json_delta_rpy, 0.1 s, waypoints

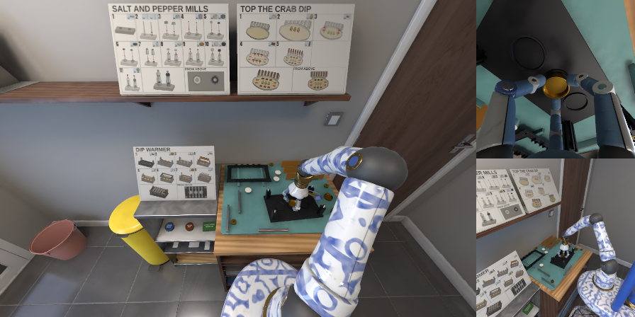R 493 -143 48, 1 0 -100, -42 91 -1, 39, tips 0 -27 146, 24 14 146, -24 14 146. Base. Camera 25 150 755, 76 -1 -65, -2 -100 0

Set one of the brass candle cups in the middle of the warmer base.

{"arm": {"position": {"x": 0.0, "y": 0.0, "z": -6.0}, "rotation": {"roll": 0.0, "pitch": -0.1, "yaw": 0.0}, "grip": 0.17, "thumb": {"thumb_x": 0.0, "thumb_y": 8.9, "thumb_z": -3.1}, "index": {"index_x": -11.4, "index_y": -6.5, "index_z": -4.5}, "middle": {"middle_x": 11.1, "middle_y": -6.5, "middle_z": -4.4}}, "base": {"forward": 0.5, "left": 0.1, "turn_left": 0.0}}
